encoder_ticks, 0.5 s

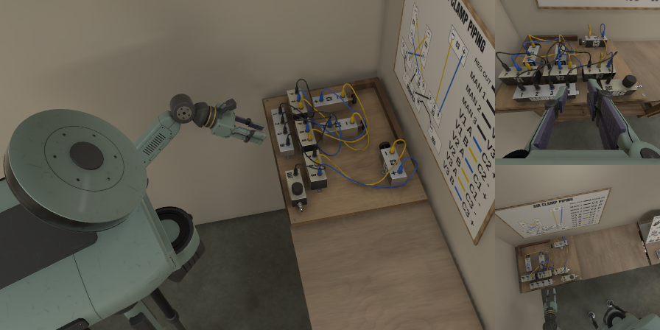R joints -117 70 67 119 73 69 25, 600 292 160, 75 -34 -56, -40 -92 2, 34. Torso joints 618. Base. Camera 244 -646 1326, 19 58 -80, 88 -45 -12
722,2847,2808,3403,2878,2831,2329,34,618,0,0,2048

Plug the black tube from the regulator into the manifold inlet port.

693,2927,2700,3436,2794,2931,2268,34,616,0,0,2048
